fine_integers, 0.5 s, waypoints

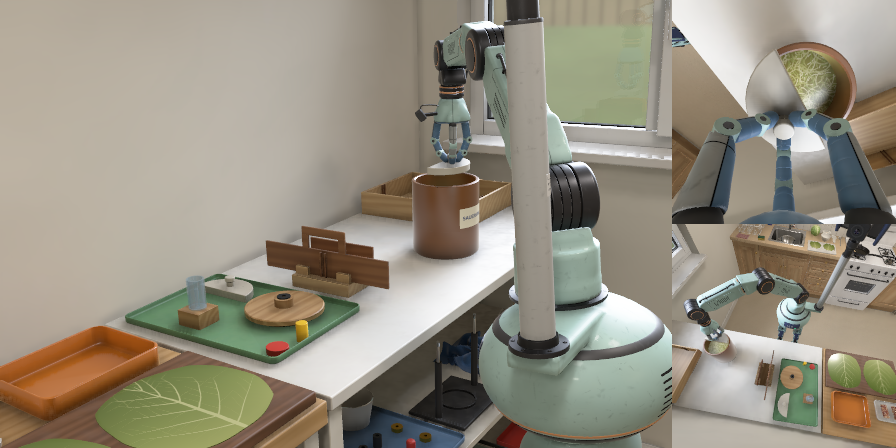R 437 -475 250, 0 0 -100, 53 -85 0, 15, tips 0 -16 146, 13 7 146, -14 8 146. Base. Camera -477 1252 666, 57 -77 -29, -81 -58 -5
43675,-47464,24993,30211,8580,18,1489,0,-1559,14566,1304,742,14578,-1381,757,14602,0,0,0

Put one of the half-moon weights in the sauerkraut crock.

43427,-48602,24979,30299,8037,-84,17,0,-189,13884,-396,-250,13529,346,-404,13502,-13,-7,0
